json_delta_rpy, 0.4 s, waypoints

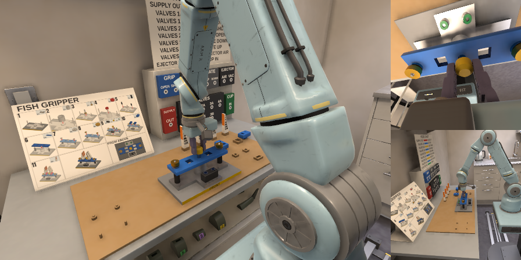R 441 -73 114, 0 -1 -100, -1 -100 1, 25. Base. Camera -29 252 410, 76 -53 -37, -59 -80 -6

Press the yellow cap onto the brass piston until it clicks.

{"arm": {"position": {"x": 0.1, "y": -0.7, "z": 0.8}, "rotation": {"roll": -0.3, "pitch": -0.4, "yaw": 0.0}, "grip": 0.55}, "base": {"forward": 0.0, "left": -0.1, "turn_left": 0.0}}
